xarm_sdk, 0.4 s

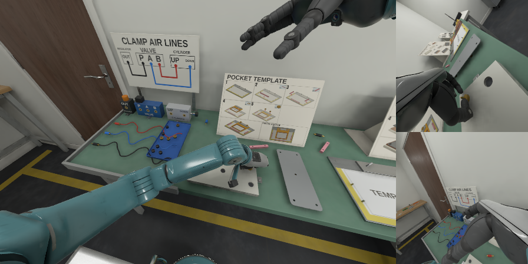R 442 -29 446, -31 77 -55, 93 36 -3, 96, tips 15 -12 123, 21 106 124, 4 106 125. L 491 -128 21, 35 -2 -94, -25 96 -12, 9, tips 18 -29 106, 18 -62 108, 7 -45 71. Base. Head 13 43. Camera 159 18 491, 71 16 -69, 22 -98 0
right.set_servo_cartesian([441.9, -28.8, 445.7, -176.7, -56.4, 108.1])
right.set_gripper_position(850)
right.move_thumb(15.0, -12.0, 123.1)
right.move_index(21.2, 105.6, 124.3)
right.move_middle(4.0, 106.3, 125.3)
left.set_servo_cartesian([491.2, -127.6, 21.1, -172.8, 19.3, -162.7])
left.set_gripper_position(82)
left.move_thumb(17.9, -29.4, 106.0)
left.move_index(17.9, -62.4, 108.1)
left.move_middle(6.5, -44.8, 70.9)
base.move(0.0, 0.0, 0.0)
head.move(12.6, 43.4)

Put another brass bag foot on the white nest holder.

right.set_servo_cartesian([442.1, -28.9, 445.8, -176.7, -56.4, 108.1])
left.set_servo_cartesian([497.6, -98.6, 58.7, -172.7, 19.3, -156.9])
left.set_gripper_position(61)
left.move_thumb(17.7, -31.3, 106.3)
left.move_index(18.0, -61.5, 108.0)
left.move_middle(6.5, -43.8, 73.0)
base.move(0.0, -0.1, 0.0)
